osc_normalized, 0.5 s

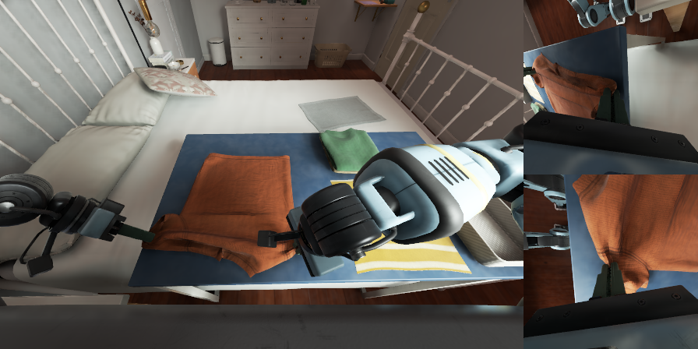R 329 -85 821, 12 4 -99, 93 33 13, 4. L 354 271 821, 0 -55 -83, 33 79 -52, 3. Base. Head 0 52. Camera 212 0 1232, 62 0 -78, 0 -100 0

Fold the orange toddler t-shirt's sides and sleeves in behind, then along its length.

[0.000, 0.000, 0.016, -0.009, 0.001, 0.001, 0.46, 0.006, -0.001, 0.007, 0.039, 0.013, 0.027, 0.94, 0.000, 0.000, 0.000, 0.000, 0.000]
